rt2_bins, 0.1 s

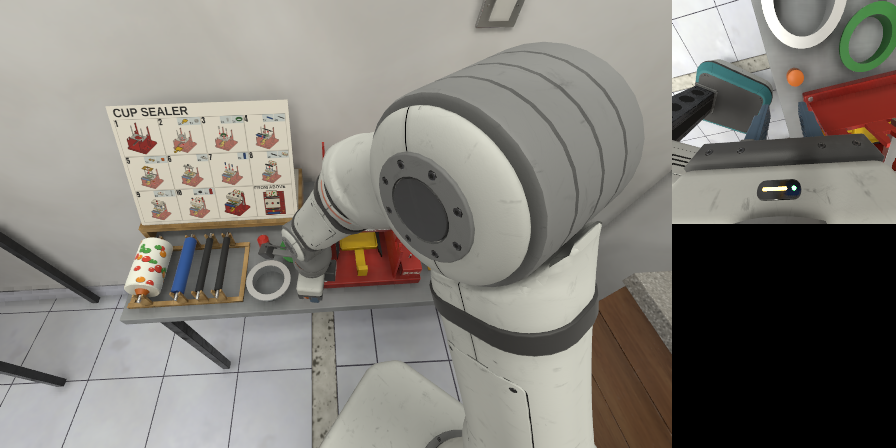R 196 405 95, 4 2 -100, 85 52 4, 40. Base. Head 36 53. Camera -17 193 736, 48 35 -80, 59 -81 0

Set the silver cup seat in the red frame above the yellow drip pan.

0 124 146 125 128 129 124 161 128 128 128 128 128
